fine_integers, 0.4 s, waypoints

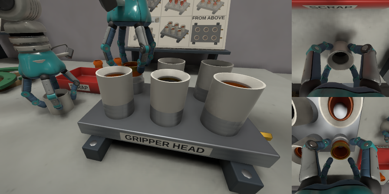R 428 92 129, 0 1 -100, 74 68 1, 64, tips 0 -39 123, 39 0 123, 0 39 123, -39 0 123. L 389 295 32, 1 -1 -100, 67 -74 1, 52, tips 0 32 123, 32 0 122, 0 -33 123, -33 0 123. Base. Head 10 31. Camera 166 15 200, 84 14 -52, 17 -99 0
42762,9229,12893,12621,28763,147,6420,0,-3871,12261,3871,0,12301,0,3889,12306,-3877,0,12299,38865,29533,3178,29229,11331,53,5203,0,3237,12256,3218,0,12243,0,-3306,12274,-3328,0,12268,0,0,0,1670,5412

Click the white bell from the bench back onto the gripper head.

42736,9321,13308,12620,28764,150,6579,0,-3867,12260,3943,0,12298,0,3952,12304,-3938,0,12297,38964,29435,3586,29227,11328,54,3703,0,1623,11653,950,0,11358,0,-924,11389,-951,0,11388,-1,3,-3,1692,5385
